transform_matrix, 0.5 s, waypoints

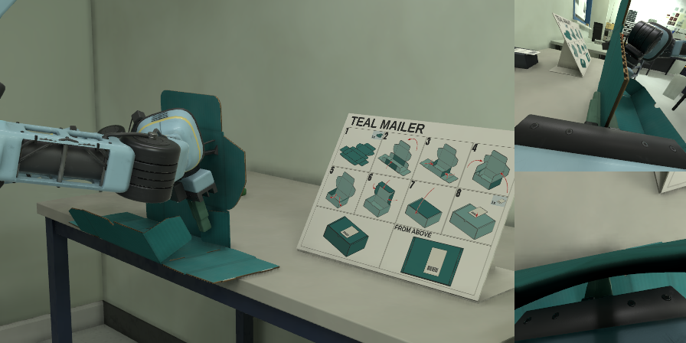R 624 -13 827, 34 5 -94, 19 -98 2, 0. L 616 177 915, 21 -96 -15, -98 -21 -3, 3. Base. Camera -49 -1476 1235, 47 86 -18, 88 -48 -1
right matrix: 0.922 0.191 0.336 0.624 0.185 -0.981 0.050 -0.013 0.339 0.016 -0.941 0.827; gripper: 0.000
left matrix: 0.003 -0.977 0.215 0.616 -0.155 -0.213 -0.965 0.177 0.988 -0.030 -0.152 0.915; gripper: 0.003
base: 0.000 0.000 0.000

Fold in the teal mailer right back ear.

right matrix: 0.922 0.192 0.335 0.627 0.185 -0.981 0.052 -0.012 0.339 0.014 -0.941 0.825
left matrix: 0.031 -0.978 0.208 0.615 -0.164 -0.210 -0.964 0.175 0.986 -0.004 -0.167 0.899; gripper: 0.000
